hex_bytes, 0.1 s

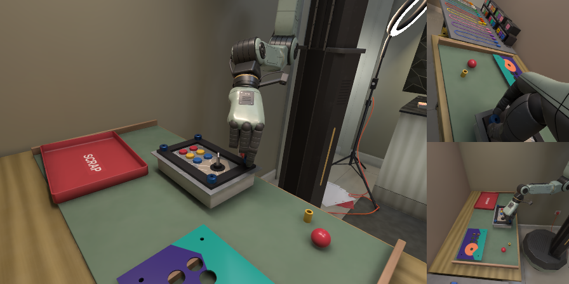R 93 270 520, 0 100 0, -12 0 -99, 7, tips 19 38 149, 22 73 151, 8 54 76, -13 51 68. Base. Camera 1166, 1 41 91, 100 -3 0

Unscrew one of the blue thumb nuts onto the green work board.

80180C8017F980068AFFF800800800800800800800800800800800800800800800
